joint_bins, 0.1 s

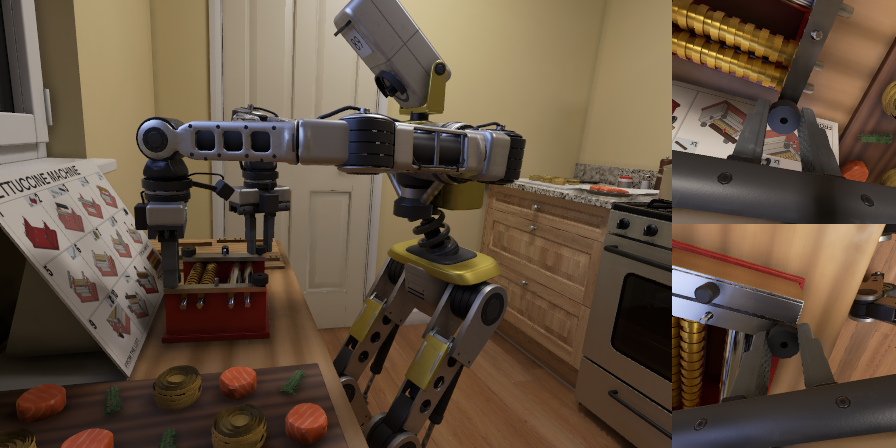R joints 98 21 -98 100 96 -84 -18, 411 -32 113, 0 0 -100, -99 -12 -1, 25. L joints 93 2 -97 36 -82 89 19, 597 67 113, 0 0 -100, 26 97 0, 27. Torso joints 339. Base. Camera 709 703 341, -53 -82 -22, -84 54 5

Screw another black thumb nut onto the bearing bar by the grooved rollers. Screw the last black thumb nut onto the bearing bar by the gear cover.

128 128 128 127 129 128 173 0 128 128 129 128 127 128 82 0 128 128 128 128
